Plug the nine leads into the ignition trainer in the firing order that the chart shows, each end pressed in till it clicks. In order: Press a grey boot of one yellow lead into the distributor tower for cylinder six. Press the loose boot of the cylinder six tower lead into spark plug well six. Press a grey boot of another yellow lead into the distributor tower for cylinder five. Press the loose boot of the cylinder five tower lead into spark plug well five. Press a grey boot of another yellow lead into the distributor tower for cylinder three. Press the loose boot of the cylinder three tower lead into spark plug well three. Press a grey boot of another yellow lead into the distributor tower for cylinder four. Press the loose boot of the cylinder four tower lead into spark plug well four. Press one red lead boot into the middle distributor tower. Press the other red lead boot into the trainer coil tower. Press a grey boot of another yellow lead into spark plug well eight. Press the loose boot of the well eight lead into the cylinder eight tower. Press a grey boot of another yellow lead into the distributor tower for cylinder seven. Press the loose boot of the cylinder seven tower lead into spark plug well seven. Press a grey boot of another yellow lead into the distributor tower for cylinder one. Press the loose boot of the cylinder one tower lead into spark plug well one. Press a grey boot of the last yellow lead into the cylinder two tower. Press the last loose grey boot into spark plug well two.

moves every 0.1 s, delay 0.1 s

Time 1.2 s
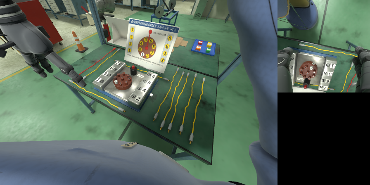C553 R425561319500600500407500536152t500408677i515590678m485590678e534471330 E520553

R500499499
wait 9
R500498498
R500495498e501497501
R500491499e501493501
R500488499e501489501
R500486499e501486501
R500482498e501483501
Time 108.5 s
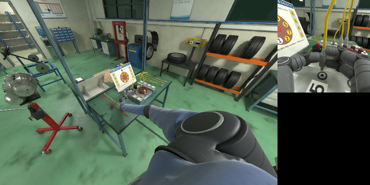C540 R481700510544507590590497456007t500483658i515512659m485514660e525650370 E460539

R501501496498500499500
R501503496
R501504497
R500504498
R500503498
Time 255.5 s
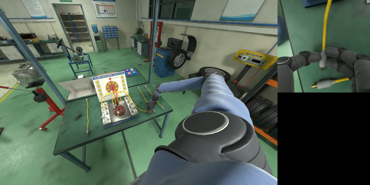C540 R531727433474597496490501599007t500484658i515512659m485514660e624582378 E460539

R497454497503503515500
R487453492504503520500
R473458489504502522500
R462464487504500523500
R458470485503499523500
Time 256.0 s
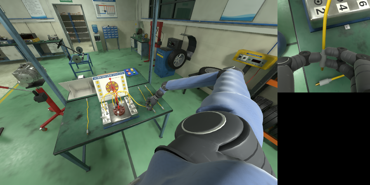C540 R524705431450587504495493600007t500484658i515511660m485514660e637568369 E460539

R455476482502502522500
R454482478502505522500
R453488475503507522500
R453493473503510522500
R453497471503512521500e487530507
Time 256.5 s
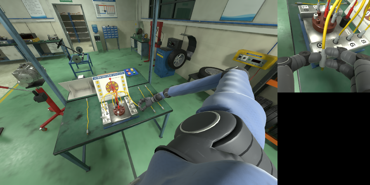C540 R499693422422562511504487599007t500484658i515511660m485514660e639569367 E460539

R452500470503513520500e481539509
R451499473503515519500
R451499474503516518500
R451495478504518518500
R454492484504519516500
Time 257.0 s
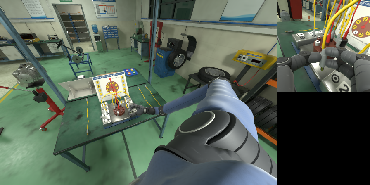C540 R472692409412532535533489594007t500484658i515511660m485514660e629591371 E460539

R456490488504519514500e459567498
R459487493505519512500e454564498
R460486499504520509500e451563494
R463489503502522506500e449562489
R466492507500522504500e445560486
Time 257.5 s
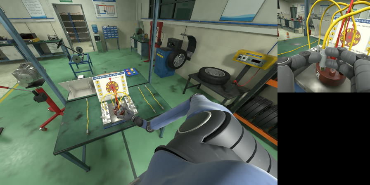C540 R448685406426508567567494574007t500484658i515511660m485514660e602630369 E460539

R471501514499523502500e443557483
R477510521499521501500e444550482
R483513521499514501500e460531489
R488511516e478513497
R494505509
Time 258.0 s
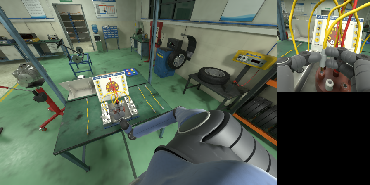C540 R437688416449507586586497551007t500484658i515511660m485514660e582649364 E460539

hold
hold
hold
R499503498501500498500
R499506498
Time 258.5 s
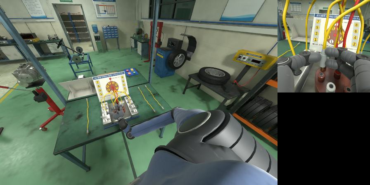C540 R436690419451507587587497550007t500484658i515511660m485514660e579651363 E460539

R499507498500500499500
R500505498
R500504498
R500504498
hold
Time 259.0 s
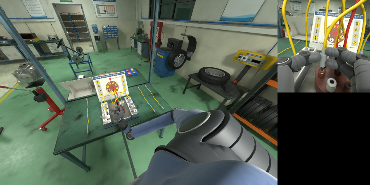C540 R436693418451508587587496550007t500484658i515511660m485514660e579652362 E460539

hold
hold
R499503498
R499507498
R500509498
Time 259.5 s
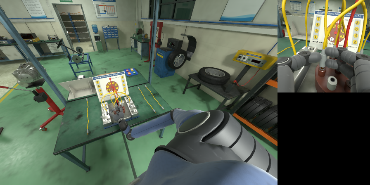C540 R435695418451508587587496550007t500484658i515511660m485514660e579652362 E460539

R500508499e497500500
R500509499e497500501
R500509499
R500506499
hold
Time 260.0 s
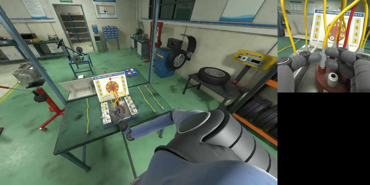C540 R435698419451508587587496550007t500484658i515512660m485514660e577653362 E460539

R500502498
R500498498
R500497498
hold
hold
Rt500516490i500487493m500486493
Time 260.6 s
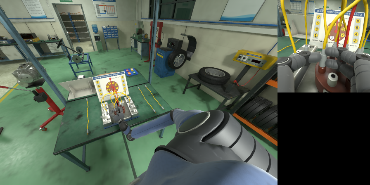C540 R436697418451508587587496550007t500484658i515512660m485514660e578653361 E460539

Rt500507495i500497496m500495496
R499498499t500496500i500507499m500505499
Rt500492501i500511500m500509500
Rt500491502i500511501m500509501
Rt500494501i500507502
Rt500498499i500502500m500502500
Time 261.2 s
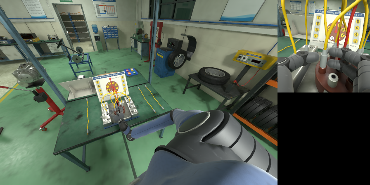C540 R435697418451508587587496550022t500477659i515521660m485521660e578653362 E460539

Rt500500499
R503497493i500499500
R509495483
R513493472497500498500e519507484
R514490462492500496500
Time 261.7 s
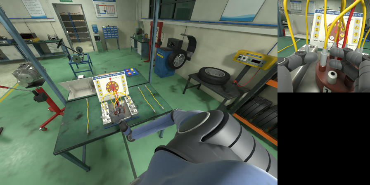C540 R438696414451509587587496550026t500475658i515523660m485523660e583654358 E460539

R501495459486500493500
R478506465481499489500
R458512473479500486500e466509505
R449507479479500484500e452509509
R446499484480501484500e446509507
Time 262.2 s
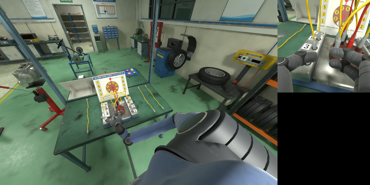C540 R431699397454539580586496551026t500475658i515523660m485523660e577658356 E460539

R446492487480502485500e442513499
R448487489481503486500e443519487
R455487491483503487500e446527470
R459489491484502488500e442535454
R460495487484503490500e435533451
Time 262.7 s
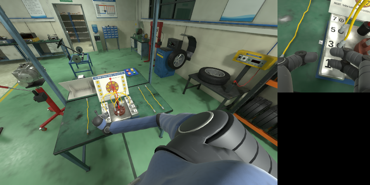C540 R404697391473574562587491549026t500475658i515523660m485523660e546664357 E460539

R459497486484504491500e430520461
R458500486484504492500
R458505484484504493500
R459509481483505493500
R463516481482505494500
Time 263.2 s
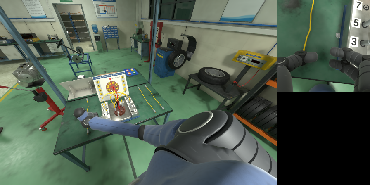C540 R382698384490593536588491547026t500475658i515523660m485523660e509673336 E460539

R467523483480505495500
R479531489481505497500
R491537496483504499500
R500536500489502500500
R501528500
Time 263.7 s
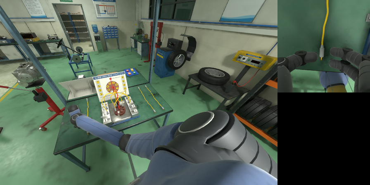C540 R369714376500600500591500541026t500475658i515523660m485523660e480671317 E460539

R501516500
R500505499
hold
hold
hold
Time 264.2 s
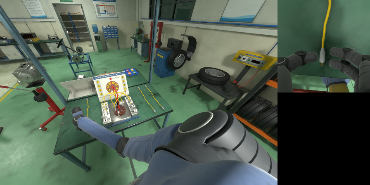C540 R369722376500600496592502540026t500475658i515523660m485523660e478671312 E460539

hold
R500500496
R500502493500501499500
R500505493
R501507495
R501511496
